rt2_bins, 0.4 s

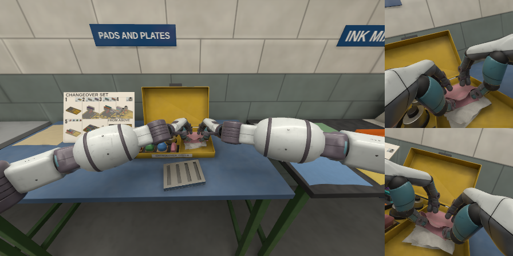R 879 -48 909, 38 37 -85, 90 7 43, 25, tips 21 35 153, 30 81 155, 6 81 154. L 879 22 912, 38 -38 -85, -90 8 -44, 25, tips 21 -35 153, 30 -81 155, 6 -81 154. Base. Camera 258 0 1301, 88 0 -48, 0 -100 0

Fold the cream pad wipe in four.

0 118 127 131 128 128 128 202 128 128 128 128 128 128 128 128 128 118 129 131 128 128 128 200 128 128 128 128 128 128 128 128 128 128 128 128
